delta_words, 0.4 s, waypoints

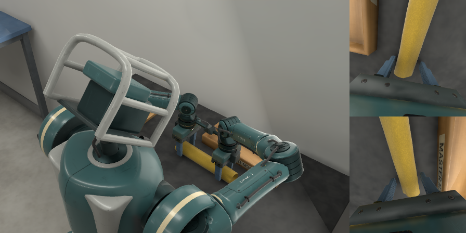R 182 1024 931, -1 100 0, 65 1 76, 64. L 49 1024 1049, -1 100 0, -66 -1 -75, 64. Base. Camera 1050, 0 64 77, 100 -1 0

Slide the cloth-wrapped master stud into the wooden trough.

R down 12 tipaway 0 L down 12 tipaway 0 B500500500
